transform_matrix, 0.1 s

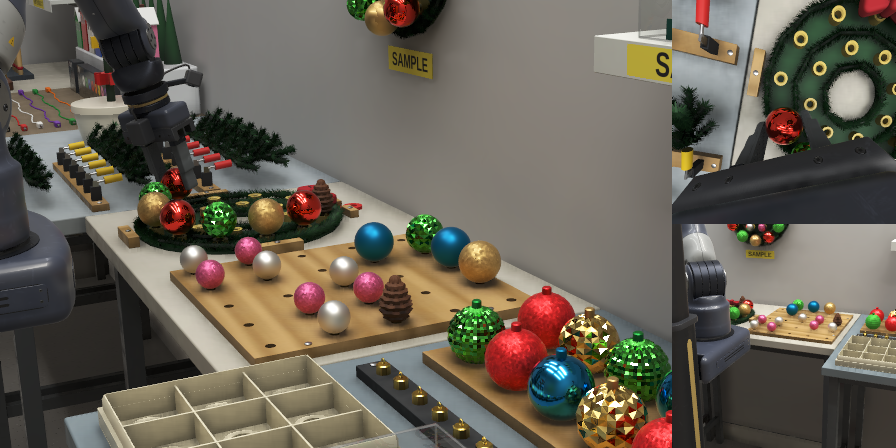R 396 304 42, 25 -1 -97, 48 -87 13, 49. Base. Camera -32 -1342 423, 37 89 -26, 92 -40 -4
matrix: 0.843 0.476 0.250 0.396 0.494 -0.870 -0.008 0.304 0.213 0.130 -0.968 0.042; gripper: 0.049
base: 0.000 0.000 0.000

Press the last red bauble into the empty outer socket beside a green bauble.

matrix: 0.843 0.476 0.250 0.397 0.493 -0.870 -0.007 0.303 0.214 0.129 -0.968 0.031; gripper: 0.046
